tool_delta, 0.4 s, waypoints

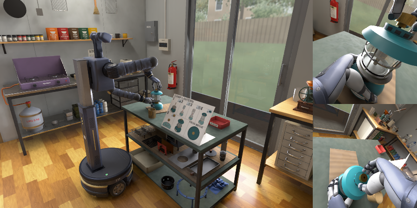R -5 541 1918, 0 100 0, 96 0 -29, 38, tips 15 21 124, 22 73 126, 4 74 125, -13 70 122, -28 73 109. L -14 716 1922, 77 57 -29, -35 0 -94, 96, tips 16 20 119, 21 -111 122, 4 -113 123, -12 -111 120, -28 -102 103. Base. Camera 1503, 0 35 94, 100 1 0

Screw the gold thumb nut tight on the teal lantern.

R500501500500500400499t500499500i499499500m500498500r500503500l501502500 L499501501500500500500t496494501i499504501m500508501r501505502l500500500 B500500500
